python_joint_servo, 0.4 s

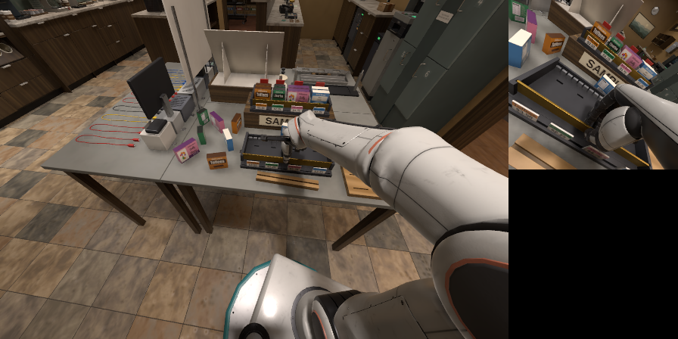R joints -32 -1 121 -32 30 27, 533 271 38, 1 0 -100, 96 26 1, 0, tips 22 56 176, 35 76 178, 9 77 178, -15 61 79, -31 59 72. Torso joints 316. Base. Camera 10 189 582, 58 26 -77, 41 -91 0
arm.servo_j([-0.556, -0.022, 2.104, -0.550, 0.532, 0.468])
arm.gripper.move(0.000)
arm.move_thumb(0.022, 0.056, 0.176)
arm.move_index(0.035, 0.076, 0.178)
arm.move_middle(0.009, 0.077, 0.178)
arm.move_ring(-0.015, 0.061, 0.079)
arm.move_little(-0.031, 0.059, 0.072)
torso.move(0.316)
base.move(0.000, 0.000, 0.000)

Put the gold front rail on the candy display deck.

arm.servo_j([-0.554, -0.018, 2.110, -0.554, 0.522, 0.476])
arm.move_thumb(0.026, 0.072, 0.170)
arm.move_index(0.032, 0.065, 0.174)
arm.move_middle(0.008, 0.069, 0.174)
arm.move_ring(-0.015, 0.062, 0.079)
arm.move_little(-0.030, 0.059, 0.072)
